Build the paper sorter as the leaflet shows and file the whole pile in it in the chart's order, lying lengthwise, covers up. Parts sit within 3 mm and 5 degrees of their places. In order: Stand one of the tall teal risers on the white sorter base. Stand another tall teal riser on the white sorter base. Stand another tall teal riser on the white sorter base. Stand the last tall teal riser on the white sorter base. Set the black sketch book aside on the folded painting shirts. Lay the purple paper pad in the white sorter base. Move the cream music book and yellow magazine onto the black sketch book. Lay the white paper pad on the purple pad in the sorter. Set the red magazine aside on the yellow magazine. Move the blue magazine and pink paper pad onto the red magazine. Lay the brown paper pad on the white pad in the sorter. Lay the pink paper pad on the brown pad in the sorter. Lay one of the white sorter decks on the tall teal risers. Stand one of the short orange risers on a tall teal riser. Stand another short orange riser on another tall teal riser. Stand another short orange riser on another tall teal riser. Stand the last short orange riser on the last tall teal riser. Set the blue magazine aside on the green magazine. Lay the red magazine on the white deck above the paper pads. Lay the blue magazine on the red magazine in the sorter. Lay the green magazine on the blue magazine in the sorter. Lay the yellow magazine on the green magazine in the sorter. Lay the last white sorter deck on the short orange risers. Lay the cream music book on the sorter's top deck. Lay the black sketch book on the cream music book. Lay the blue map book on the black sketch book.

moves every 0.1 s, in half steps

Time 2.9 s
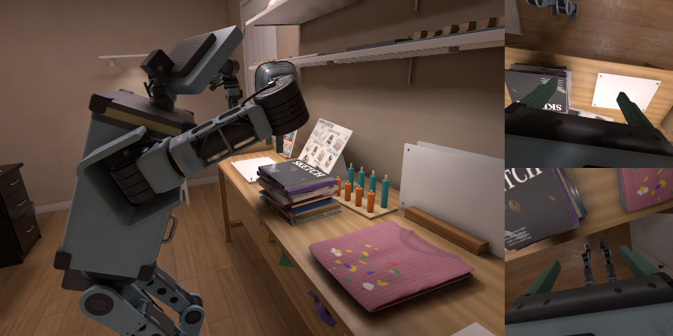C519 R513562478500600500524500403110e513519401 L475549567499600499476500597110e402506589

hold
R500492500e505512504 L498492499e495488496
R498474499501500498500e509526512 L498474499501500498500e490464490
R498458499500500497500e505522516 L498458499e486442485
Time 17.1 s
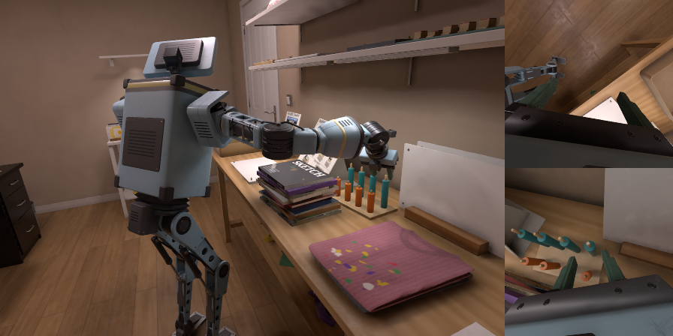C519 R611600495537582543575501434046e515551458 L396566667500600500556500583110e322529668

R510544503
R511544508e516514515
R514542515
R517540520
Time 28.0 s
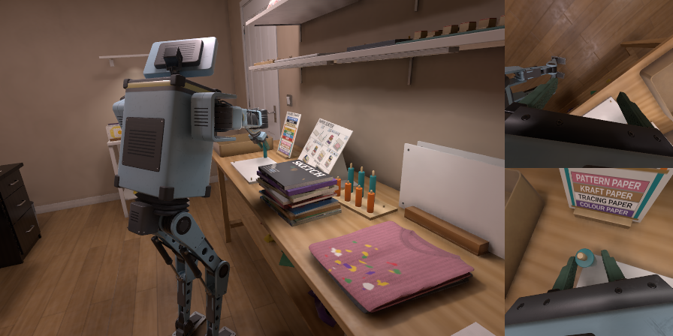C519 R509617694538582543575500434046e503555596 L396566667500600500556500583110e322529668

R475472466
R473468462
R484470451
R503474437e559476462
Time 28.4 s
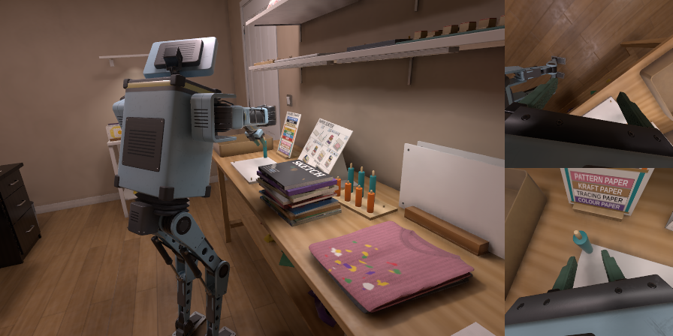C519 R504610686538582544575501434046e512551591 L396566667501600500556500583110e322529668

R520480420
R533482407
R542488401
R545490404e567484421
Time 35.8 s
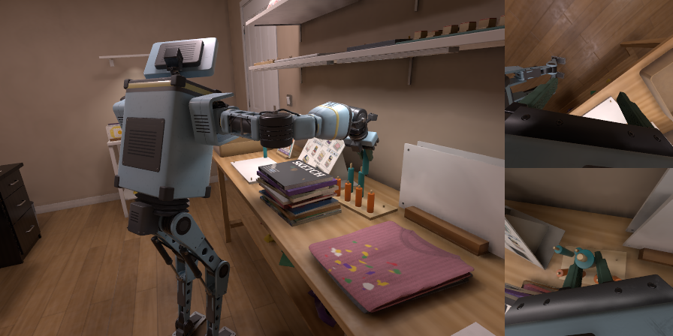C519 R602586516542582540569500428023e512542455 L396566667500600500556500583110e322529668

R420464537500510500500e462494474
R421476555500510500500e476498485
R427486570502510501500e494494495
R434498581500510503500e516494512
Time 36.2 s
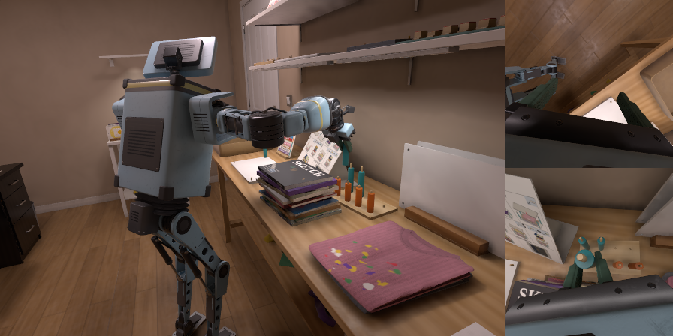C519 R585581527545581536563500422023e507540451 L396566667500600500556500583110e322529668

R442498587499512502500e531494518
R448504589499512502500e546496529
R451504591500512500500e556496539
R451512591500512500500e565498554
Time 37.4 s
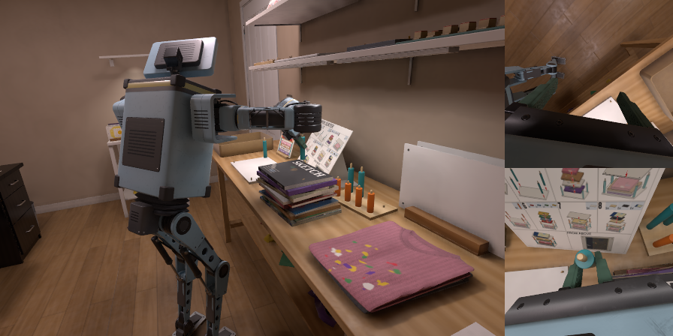C519 R553590584553582524542500409023e544542499 L396566667500600500556500583110e322529668

R453536585500510500500e524514628
R455542584500510500500
R458546579500508500500
R465550564500506500500
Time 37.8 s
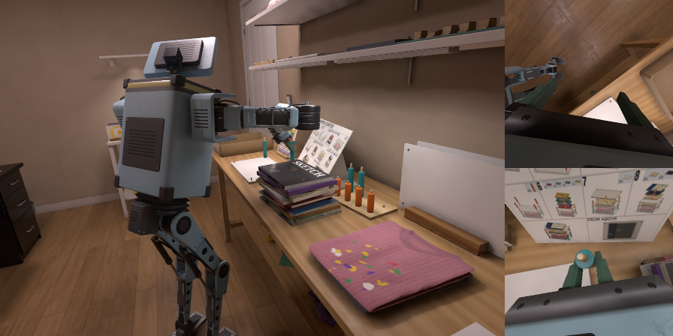C519 R543599602554582520535500406023e548546525 L396566667500600500556500583110e322529668

R474546548
R485540526
R496534509
R500520500
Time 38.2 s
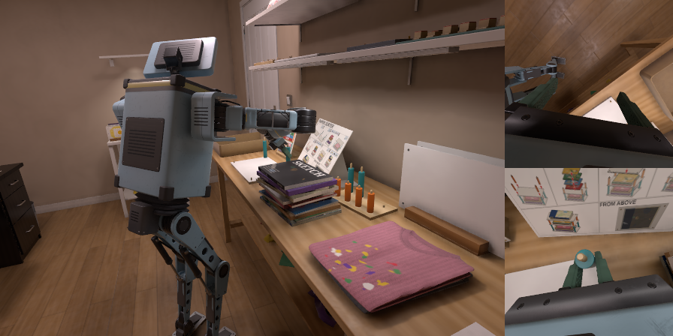C519 R538609611555582519533500405023e546551535 L396566667500600500556500583110e322529668

R500506497500500500500
R500498500
hold
hold
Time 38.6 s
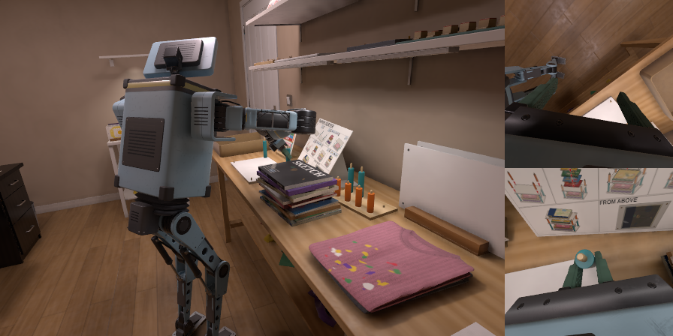C519 R538610611555582519533500405023e546552535 L396566667500600500556500583110e322529668

R500500500
R500502500
R500508503
R500510503
R500510503
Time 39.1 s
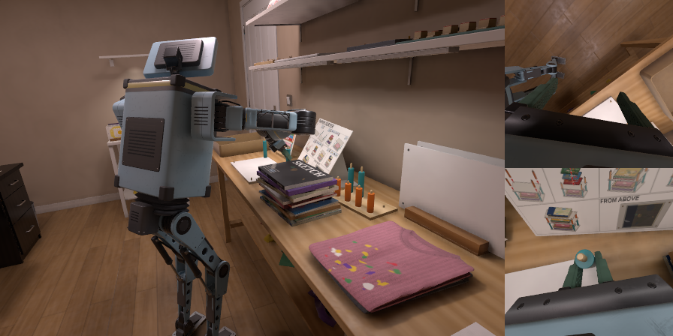C519 R538612611555582519533500405023e546552535 L396566667500600500556500583110e322529668

R500510503
R500512503e500498507
R499512502
R500510500
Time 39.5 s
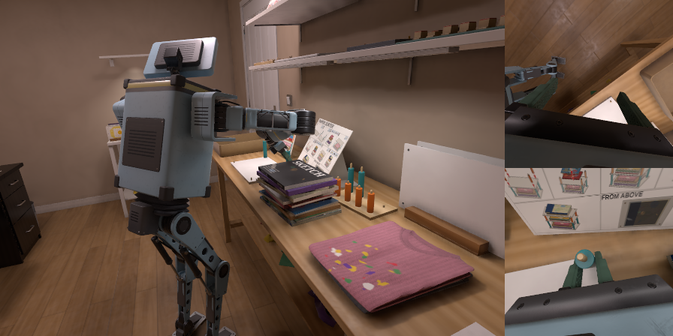C519 R538614612555582519533500405023e546553536 L396566667500600500556500583110e322529668

R500510500
R500512500
R500512500
R500512500
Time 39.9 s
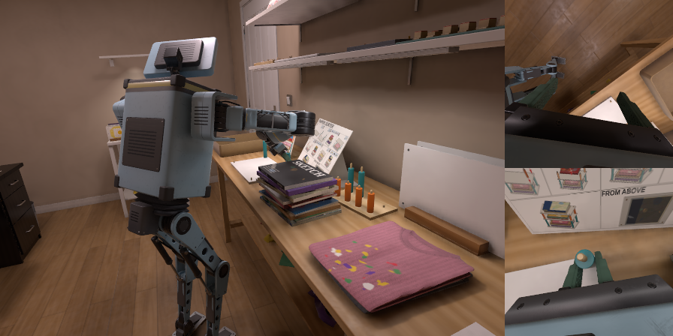C519 R538617612554582519533500405023e546554536 L396566667500600500556500583110e322529668

R500512500
R500508500
hold
hold
R502500501500500500500
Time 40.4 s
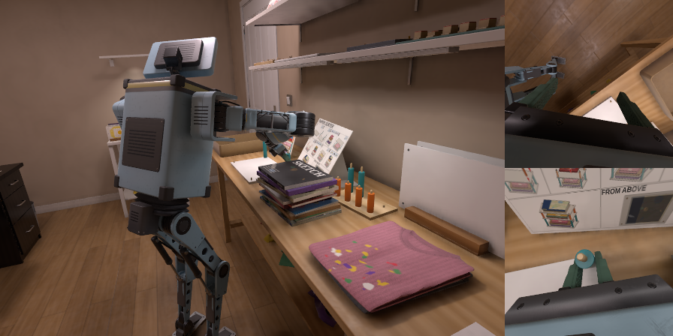C519 R538617612555581519532500405023e546555536 L396566667500600500556500583110e322529668

hold
hold
hold
R500502500500500500523
hold
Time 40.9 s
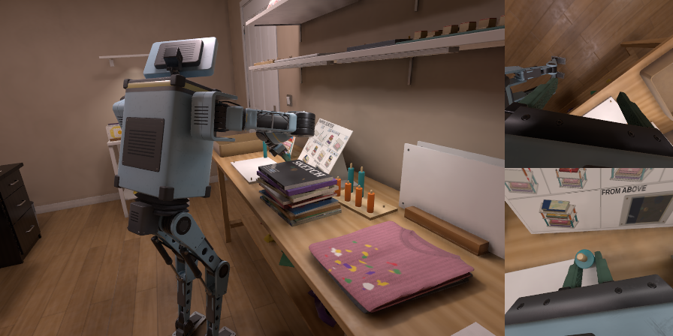C519 R538617612555581519532500405023e546555536 L396566667500600500556500583110e322529668

hold
hold
R498498499
R486490495
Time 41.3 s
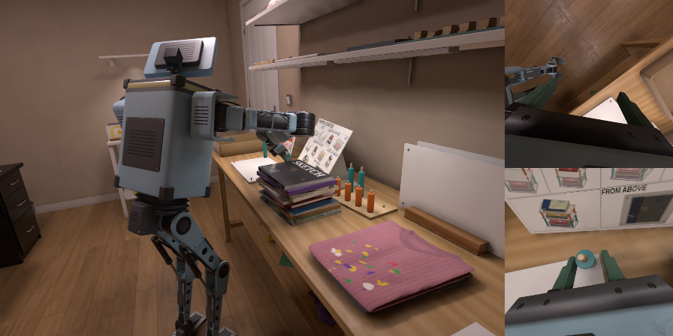C519 R538618612555581519533500405046e546555536 L396566667500600500556500583110e322529668

R474482491
R462472487
R455464484
R462460477500496500500
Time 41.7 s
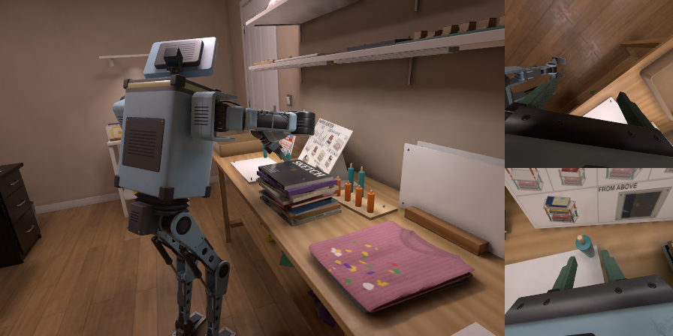C519 R531612609555581519533500405046e546554537 L396566667500600500556500583110e322529668

R475458466499492502500
R503456450499490502500
R528458436500486500500e509466404
R549464429500484500500e503462377
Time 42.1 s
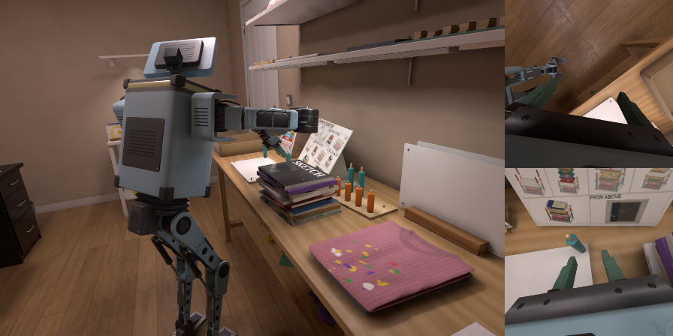C519 R531602599553582523540500408046e548548524 L396566667500600500556500583110e322529668

R561468426499484502500e490464360
R567472425499482502500
R568476426500480500500
R568478423502480501500
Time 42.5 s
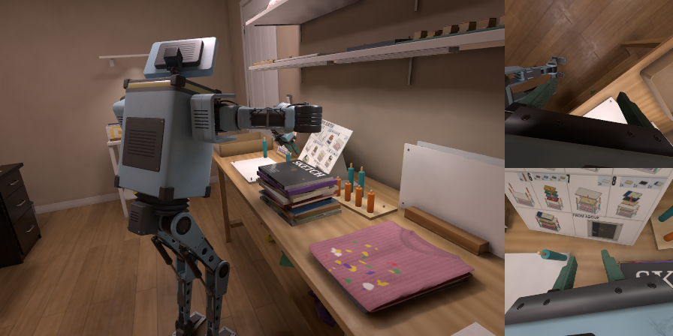C519 R545596582549582530553500415046e542542493 L396566667500600500556500583110e322529668

R569480422502480501500
R569484422500478500500
R566488422500478500500
R566488422500478500500e432492424
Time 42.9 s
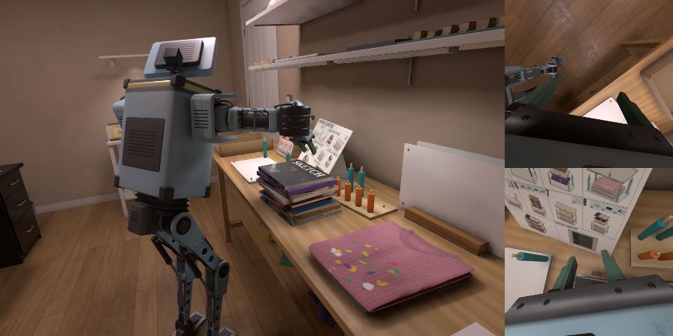C519 R560592565543582538566500424046e527538468 L396566667501600500556500583110e322529668

R567490421500478500500e439494439
R567496421500478500500e448496453
R566498419500478500500e458496466
R566502419500480500500e468500476
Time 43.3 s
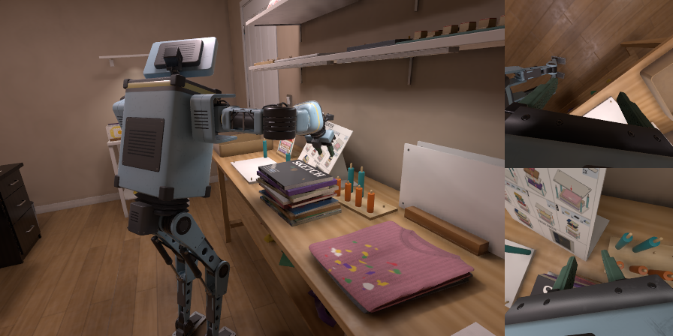C519 R575591547536582544577500436046e515537457 L396566667500600500556500583110e322529668

R566504419501480498500e476502482
R563512420500480500500e489508492
R560516420500480500500e497512498
R558524426500482500500e506516505
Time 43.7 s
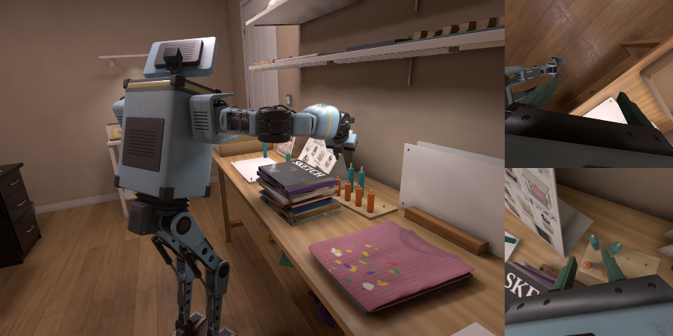C519 R589593530529582549585501448046e512539455 L396566667501600500556500583110e322529668

R555528434498486499500
R542532457500490497500
R530536480500492497500
R518536499
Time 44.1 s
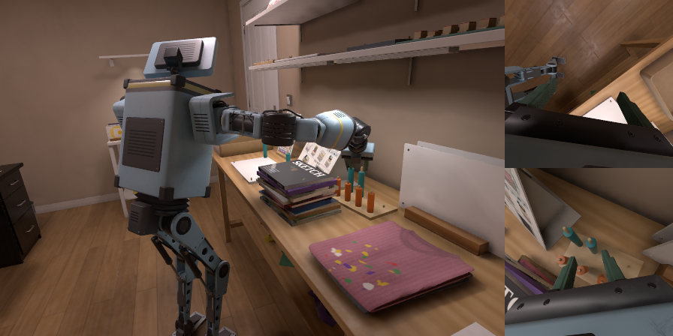C519 R598599520525582551589501455046e516542458 L396566667501600500556500583110e322529668

R512532511
R506520509
R502508504500500500500
hold
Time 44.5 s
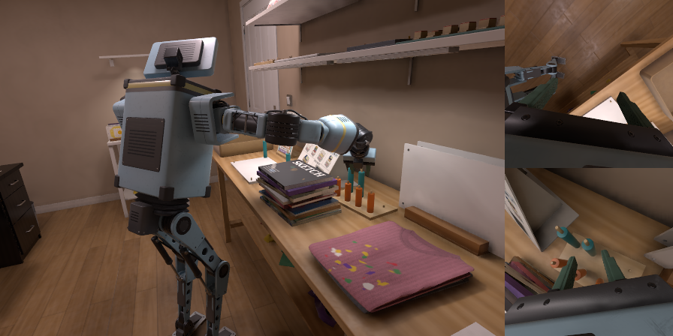C519 R600605521525582551590500456046e518542460 L396566667500600500556500583110e322529668

hold
R505512504
R508524509
R511532516
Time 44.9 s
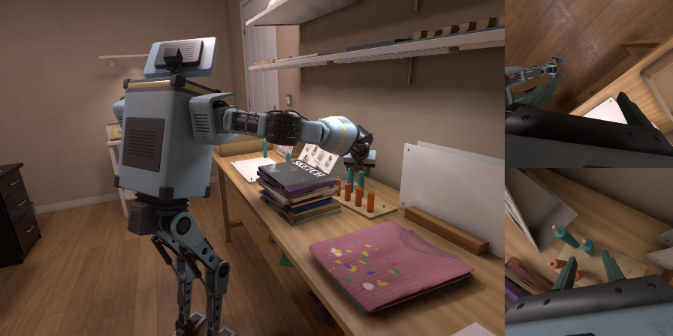C519 R601607522525582551590500456046e520543461 L396566667500600500556500583110e322529668

R510536520
R510536520
R510534520
R510530517
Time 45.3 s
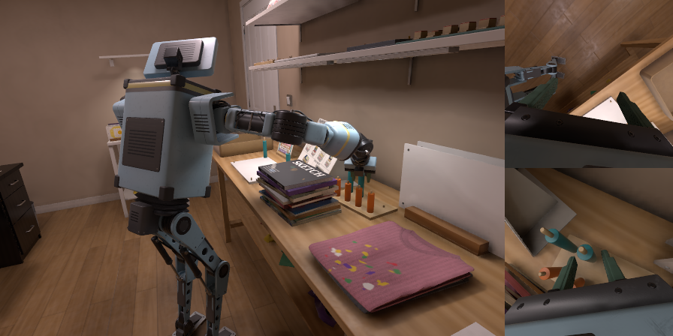C519 R603615526525582551590500456046e524543466 L396566667500600500556500583110e322529668

R508524513
hold
R502504501
hold
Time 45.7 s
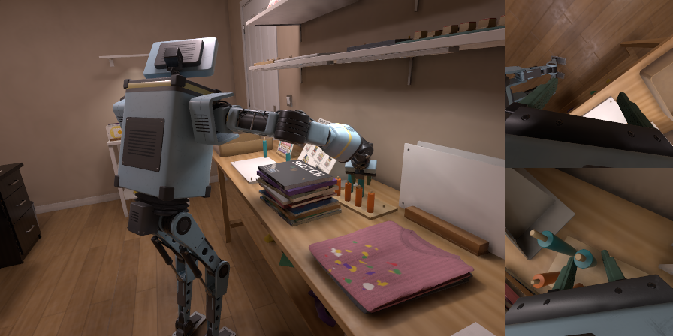C519 R604618528525582551590500456046e527544468 L396566667500600500556500583110e322529668

R500500500500500500460
R500500500500500500460
R500500500500500500464
hold
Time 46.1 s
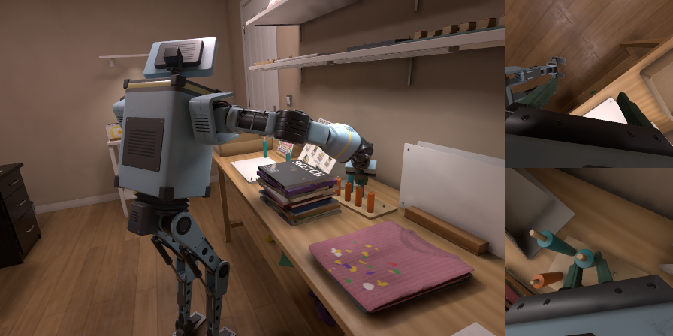C519 R604618528525582551590500456023e527544468 L396566667500600500556500583110e322529668

hold
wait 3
R499480502
R497456500
R496434499
